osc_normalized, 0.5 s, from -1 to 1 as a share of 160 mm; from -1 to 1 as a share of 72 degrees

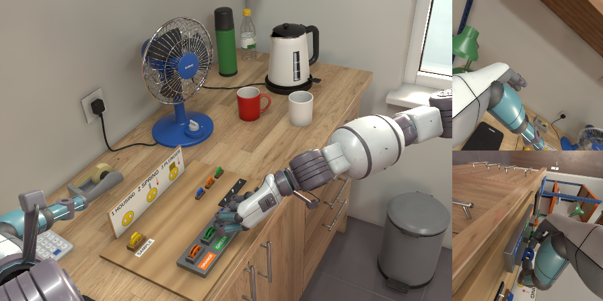R 747 -197 53, 89 -10 -44, 12 99 1, 16, tips 24 32 133, 26 82 135, 9 54 87. L 814 241 456, 31 -87 -37, -94 -34 1, 119, tips 21 13 152, 30 -130 154, 6 -130 154. Camera 357 549 873, 35 -72 -60, -92 -38 -8

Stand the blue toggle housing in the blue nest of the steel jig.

[-0.003, -0.004, -0.004, 0.000, 0.001, -0.007, 0.76, 0.000, 0.000, 0.000, 0.000, 0.000, 0.000, 0.000, 0.000, 0.000, 0.000, 0.000, 0.000, 0.000, 0.000, 0.000, -1.00, 0.000, 0.000, 0.000, 0.000, 0.000, 0.000, 0.000, 0.000, 0.000]
